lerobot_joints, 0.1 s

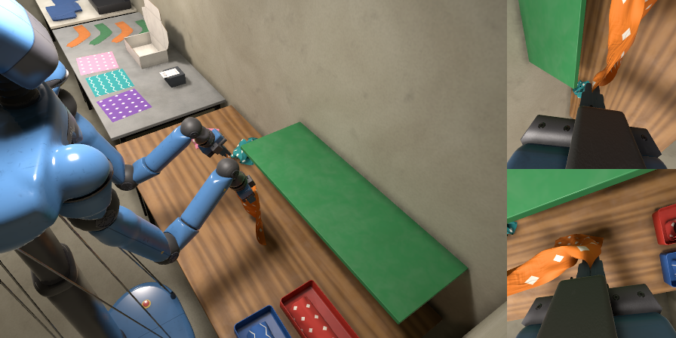R joints -16 16 107 -7 -100 19, 575 -98 308, 41 0 -91, -8 -100 -4, 5. L joints -16 15 118 -9 -97 -78, 582 106 372, 59 0 -81, -81 -1 -59, 2. Torso joints 844. Base. Camera 118 -825 1348, 38 59 -72, 85 -52 2
{"right_j1.pos": -16.2, "right_j2.pos": 15.7, "right_j3.pos": 107.5, "right_j4.pos": -6.5, "right_j5.pos": -99.8, "right_j6.pos": 18.7, "right_grip.pos": 6, "left_j1.pos": -16.3, "left_j2.pos": 14.5, "left_j3.pos": 117.7, "left_j4.pos": -9.4, "left_j5.pos": -97.4, "left_j6.pos": -77.6, "left_grip.pos": 2, "t1.pos": 844.3, "forward.pos": 0.0, "left.pos": 0.0, "turn_left.pos": 0.0}

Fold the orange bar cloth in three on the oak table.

{"right_j1.pos": -17.0, "right_j2.pos": 12.0, "right_j3.pos": 111.0, "right_j4.pos": -6.6, "right_j5.pos": -100.2, "right_j6.pos": 18.6, "right_grip.pos": 0, "left_j1.pos": -17.1, "left_j2.pos": 10.9, "left_j3.pos": 120.8, "left_j4.pos": -9.5, "left_j5.pos": -98.1, "left_j6.pos": -76.9, "left_grip.pos": 0, "t1.pos": 844.3, "forward.pos": -0.1, "left.pos": 0.1, "turn_left.pos": 0.0}
